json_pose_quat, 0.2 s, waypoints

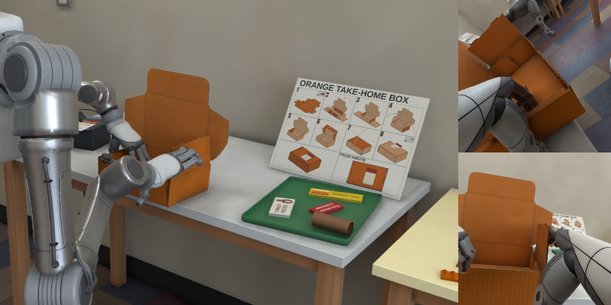R 526 -130 829, 59 38 -71, 80 -34 49, 104, tips 6 -39 115, 25 143 111, 7 142 112, -11 143 108. L 611 89 782, 7 6 -100, -1 100 6, 65, tips 12 -10 134, 25 -91 135, 6 -92 136, -12 -92 132. Base. Camera -625 -1091 1394, 79 53 -31, 57 -82 4
{"right": {"position": [0.526, -0.130, 0.829], "rotation": [0.040, 0.725, 0.575, 0.377], "gripper": 0.104, "thumb": [0.006, -0.039, 0.115], "index": [0.025, 0.143, 0.111], "middle": [0.007, 0.142, 0.112], "ring": [-0.011, 0.143, 0.108]}, "left": {"position": [0.611, 0.089, 0.782], "rotation": [0.037, -0.002, 0.999, 0.030], "gripper": 0.065, "thumb": [0.012, -0.010, 0.134], "index": [0.025, -0.091, 0.135], "middle": [0.006, -0.092, 0.136], "ring": [-0.012, -0.092, 0.132]}, "base": [0.000, 0.000, 0.000]}

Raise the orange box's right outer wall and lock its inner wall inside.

{"right": {"position": [0.532, -0.130, 0.832], "rotation": [0.052, 0.722, 0.585, 0.365], "thumb": [0.006, -0.038, 0.116], "index": [0.025, 0.139, 0.115], "middle": [0.007, 0.139, 0.115], "ring": [-0.011, 0.140, 0.111]}, "left": {"position": [0.610, 0.092, 0.770], "rotation": [0.038, -0.001, 0.998, 0.047], "gripper": 0.067, "thumb": [0.012, -0.011, 0.135], "index": [0.026, -0.096, 0.136]}}
